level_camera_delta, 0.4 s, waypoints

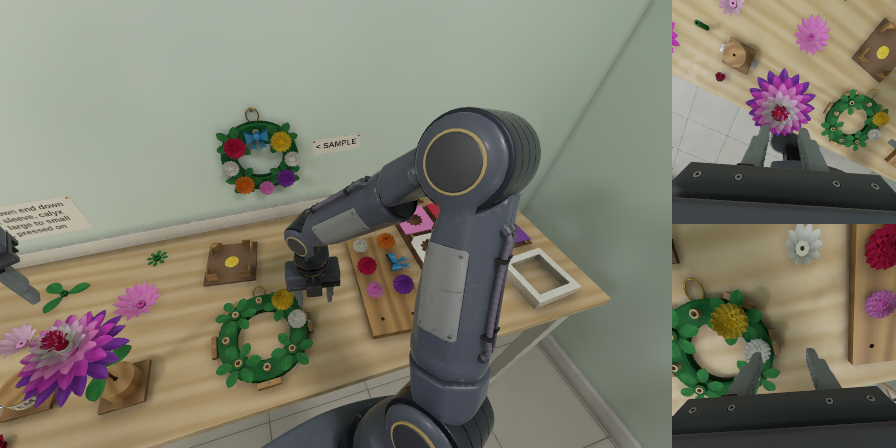R -48 615 363, 0 100 0, 99 0 13, 55. L -458 379 214, 0 100 0, 77 0 63, 36. Base. Camera 722, 0 71 70, 100 0 0

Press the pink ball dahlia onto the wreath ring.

R649516567500500500500 L501500501
